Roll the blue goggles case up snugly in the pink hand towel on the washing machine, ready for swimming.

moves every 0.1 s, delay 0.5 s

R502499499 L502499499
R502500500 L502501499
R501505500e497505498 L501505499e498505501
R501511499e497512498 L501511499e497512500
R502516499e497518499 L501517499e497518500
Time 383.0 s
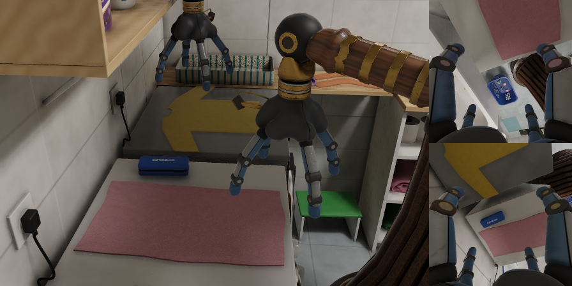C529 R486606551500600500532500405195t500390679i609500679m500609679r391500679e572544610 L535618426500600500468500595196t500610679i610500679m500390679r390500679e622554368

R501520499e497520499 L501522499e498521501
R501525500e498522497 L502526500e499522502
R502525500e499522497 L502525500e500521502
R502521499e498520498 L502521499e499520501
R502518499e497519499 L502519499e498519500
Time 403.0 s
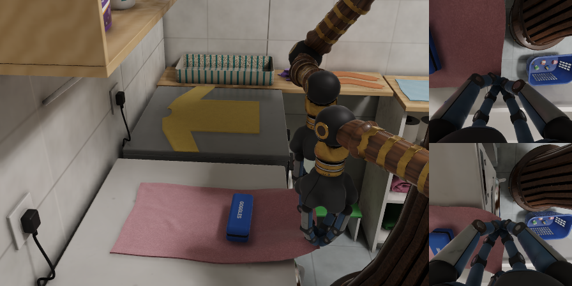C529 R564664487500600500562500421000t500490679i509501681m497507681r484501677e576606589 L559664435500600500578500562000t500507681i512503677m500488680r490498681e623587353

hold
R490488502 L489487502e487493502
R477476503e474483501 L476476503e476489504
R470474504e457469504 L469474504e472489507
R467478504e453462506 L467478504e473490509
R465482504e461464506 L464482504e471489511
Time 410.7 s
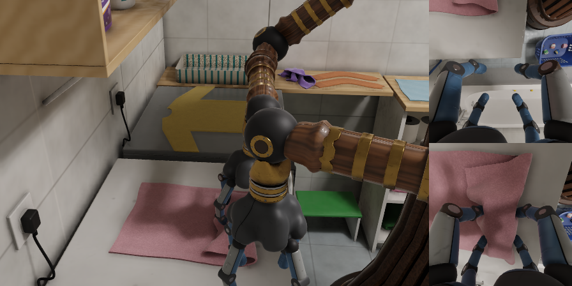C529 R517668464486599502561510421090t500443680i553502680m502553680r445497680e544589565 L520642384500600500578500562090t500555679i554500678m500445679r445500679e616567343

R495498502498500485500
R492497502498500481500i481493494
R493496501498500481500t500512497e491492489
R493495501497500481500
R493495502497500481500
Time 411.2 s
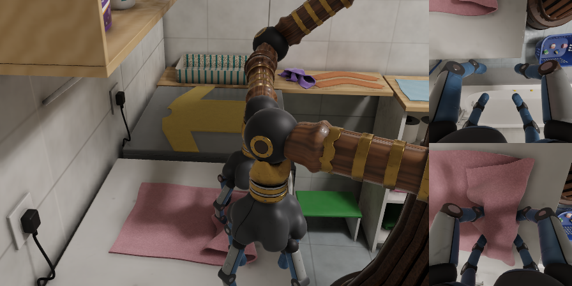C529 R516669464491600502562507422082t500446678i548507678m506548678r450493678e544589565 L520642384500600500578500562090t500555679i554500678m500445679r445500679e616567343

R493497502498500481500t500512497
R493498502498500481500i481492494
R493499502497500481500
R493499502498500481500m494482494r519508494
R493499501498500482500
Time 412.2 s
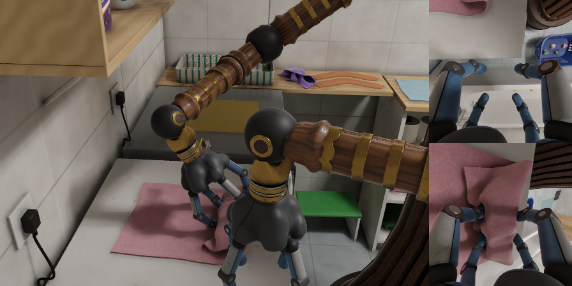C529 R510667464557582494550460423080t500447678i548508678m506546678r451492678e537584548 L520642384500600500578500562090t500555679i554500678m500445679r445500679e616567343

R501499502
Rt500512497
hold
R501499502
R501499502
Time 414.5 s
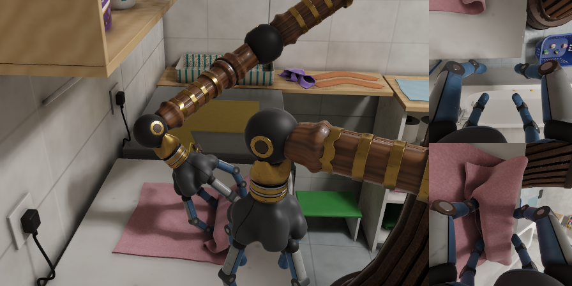C529 R509666464567574493544453424102t500425679i548500679m502546679r433499680e535581537 L520643384500600500578500562090t500555679i554500678m500445679r445500679e616567343

R492490504502500519500
R490490504502500519500
R489491502502500519500
R488492502502500519500m499499500
R487494502501500519500
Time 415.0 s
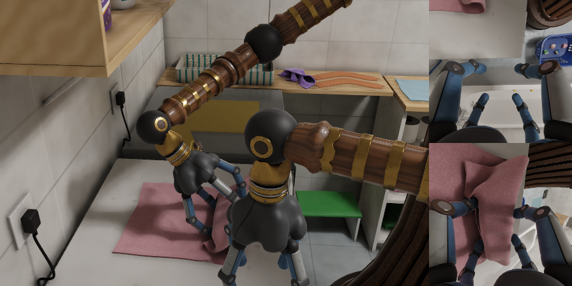C529 R508665464561579493548457423105t500421679i548500679m501546679r427500679e535581541 L520643384500600501578500562090t500555679i554500678m500445679r445500679e616567343

R487496502501500519500
R486497503502500516500
R485498503502500513500
R483499503502500513500e496493502
R482501503502500514500
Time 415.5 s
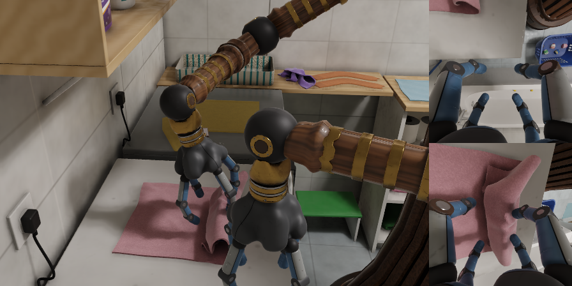C529 R500661466528596497559480422108t500418679i548500679m501546679r426500679e535580556 L520642384500600500578500562090t500555679i554500678m500445679r445500679e616567343

R482502503501500514500
R482504504501500513500
R482505504501500512500
R483506504501500511500
R483505503501500510500
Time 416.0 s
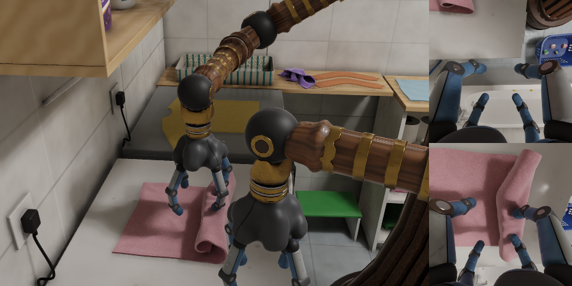C529 R491658467502600500562499422108t500418679i548501678m501546679r426500679e534577561 L520642384500600500578500562090t500555679i554500678m500445679r445500679e616567343

R484505504501500509500
R486505503501500507500
R488504503500500506500
R494504502
hold
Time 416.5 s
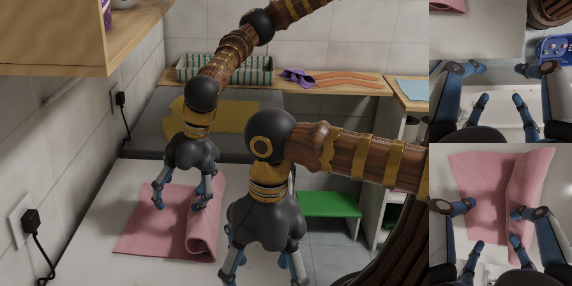C529 R480658468482598502561513422105t500418679i543498678m499543678r426500679e533575562 L520643384500600500578500562090t500555679i554500678m500445679r445500679e616567343

hold
hold
hold
R503488501t500512500i524502500m501522500r505500500e496494500
R505475501t500507500i537502499m501539499r499500500e494489502
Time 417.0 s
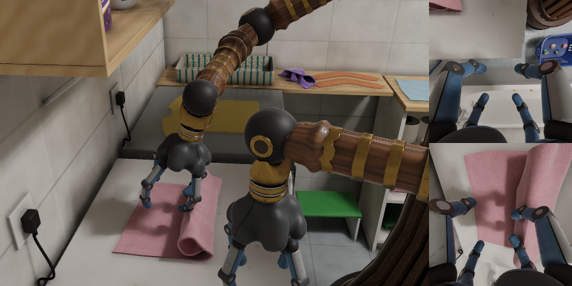C529 R473659469473596503560519422106t500418679i545498678m499544679r426500679e533575562 L520642384500600500578500562090t500555679i554500678m500445679r445500679e616567343

R512478500500501498500t500499500i539501498m501539498r493500500e496493501
R520489499500501495500t500487500i526500499m500527499r486500500e499499499
R526496498500500494500t500485500i514500500m500515500r485500500
R526497497499500494500m500507501
R527497497499500493500t500496500
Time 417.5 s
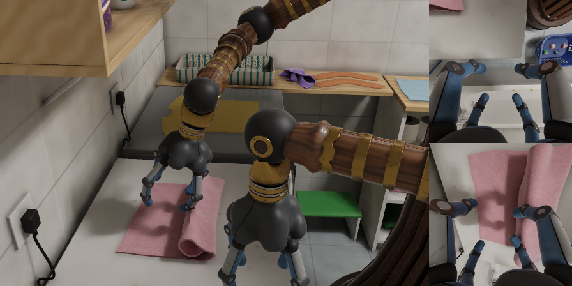C529 R474654469472596503560519422115t500426679i563500679m500561679r428500679e532573564 L520642384500600500578500562090t500555679i554500678m500445679r445500679e616567343

R525497498500500493500
R516498500
hold
R501500501
hold
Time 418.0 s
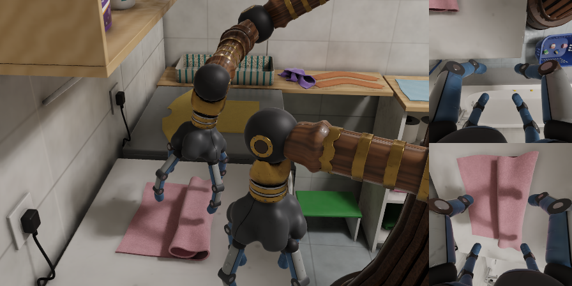C529 R485651467481598502560513421160t500411679i590500679m500590679r411500679e532573565 L520642384500600500578500562090t500555679i554500678m500445679r445500679e616567343

hold
hold
hold
R501501501t500502500i499500500
R499509501t500509500i493500500m500494500r505500500
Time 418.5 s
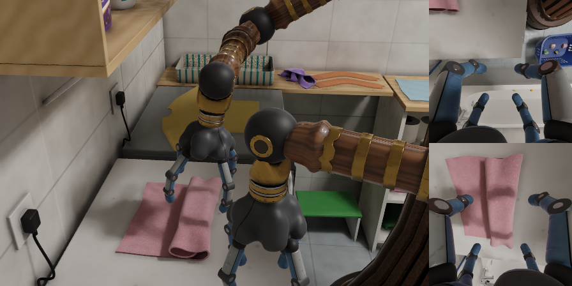C529 R491651467486599502561511422160t500411679i590500679m500590679r411500679e533575565 L520643384500600500578500562090t500555679i554500678m500445679r445500679e616567343

R497519501t500513500i488500500m500489500r511500500
R497523501t500510500i487500500m500489500r511500500
R497523501i487500500m500488500r511500500
R497523501t500502500i487500500m500488500r512500500e503505494
R498522501t500503500i487500500m500488500r512500500
R499513501t500506500i488500500m500488500r512500500
R500504501t500507500i488500500m500488500r512500500
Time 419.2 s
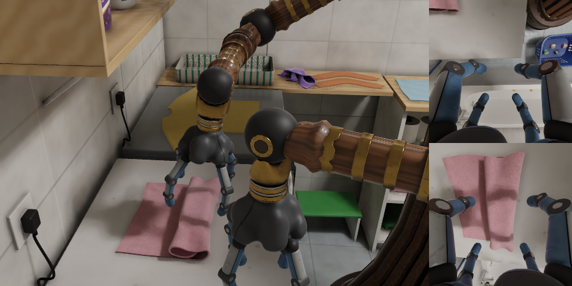C529 R490655467486599502561510422147t500418679i584500679m500585679r415500679e534576564 L520642384500600500578500562090t500555679i554500678m500445679r445500679e616567343

R500500501t500511500i488500500m500488500r512500500
R501500501499500500500t500512500i488500500m500488500r512500500
R501501501t500512500i488500500m500487500r513500500
Rt500512500i488500500m499487500r513501500
R501501501t500505500i496499500m498497499r502501499
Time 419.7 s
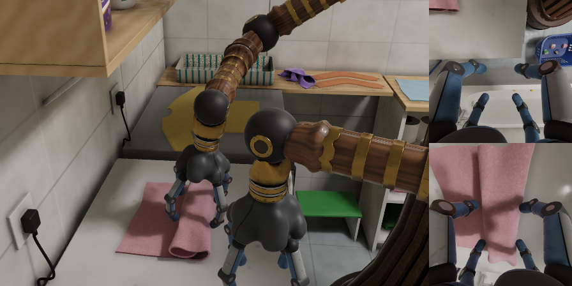C529 R488667467486599502561510422119t500427679i564500679m500566679r434500679e536580562 L520643384500600500578500562090t500555679i554500678m500445679r445500679e616567343

R501502501t500507498i490498497m498489497r510502497
Rt500512496i481498494m498480494r519502494
R501502501t500516496i476498493m498475493r524502493
R501502501
R502502501500500499500i480495494
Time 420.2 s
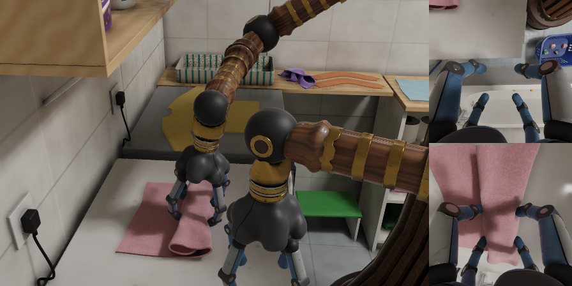C529 R488667467486599502561510422098t500440680i554502680m502558681r444498680e536580562 L520642384500600500578500562090t500555679i554500678m500445679r445500679e616567343

R509501500499500493500i481494494r518506495
R516499499498500486500
R520498499497500483500
R521497499497500482500i481494494r518507495
R520496498498500482500t500512497
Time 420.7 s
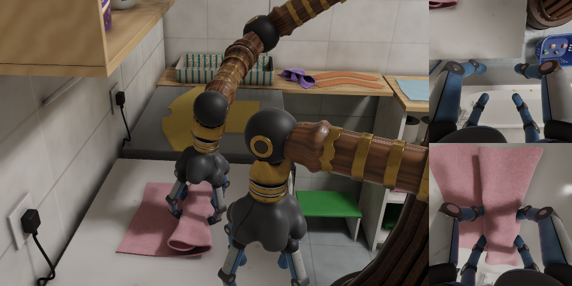C529 R488668467486599502561510422089t500444678i550506679m505553678r449494678e536580562 L520642384500600500578500562090t500555679i554500678m500445679r445500679e616567343

R519496498498500482500r518507495
R517497499498500482500
R513497499498500483500
R510498499498500483500
R508499500498501482500
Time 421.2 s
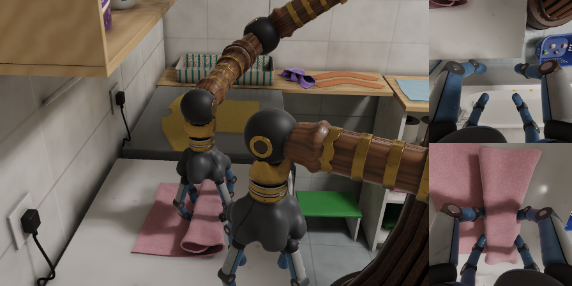C529 R496667467510600499562493422087t500445678i550507678m506551678r450493678e536581560 L520643384500600500578500562090t500555679i554500678m500445679r445500679e616567343

R507499500498500482500e496495472
R507499500498500483500e495493469
R507499500498500483500e496493464
R507500501498500484500
R505499501499500490500
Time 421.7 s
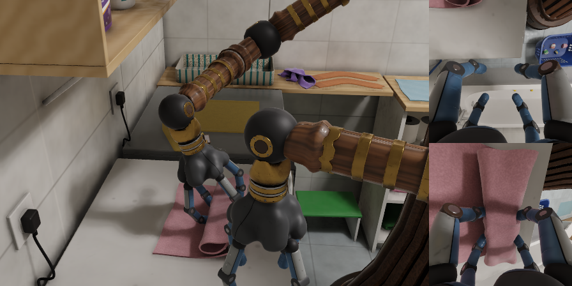C529 R505666465541591496556471422086t500445678i550507678m506551678r450493678e536582552 L520642384500600500578500562090t500555679i554500678m500445679r445500679e616567343

hold
Ri480492494
Rt500512497m494481495
hold
hold
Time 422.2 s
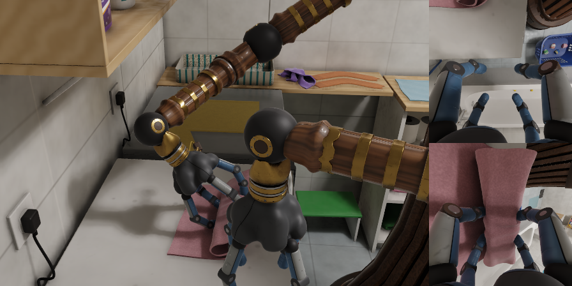C529 R509665465570571492542450424086t500445678i550508678m506551678r451492678e535580536 L520643384500600500578500562090t500555679i554500678m500445679r445500679e616567343

R501499501t500507499i487493497m494488498r512508498
Rt500488501i501495500m495499500r492505502
hold
Rt500488501i500495500r492505502
Rt500488500i499495500m495498500r492505501
